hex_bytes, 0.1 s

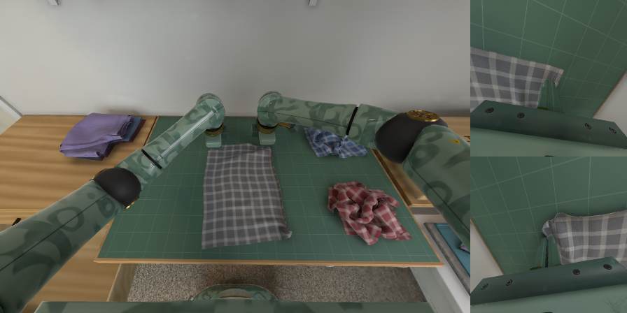R 99 497 455, -1 97 23, 5 23 -97, 2. L -71 497 444, -1 97 23, -5 -23 97, 0. Base. Head 0 52. Camera 1324, 0 78 62, 100 0 0

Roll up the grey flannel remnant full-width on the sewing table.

800800800800800800F76800800800800800800FE5800800800800800
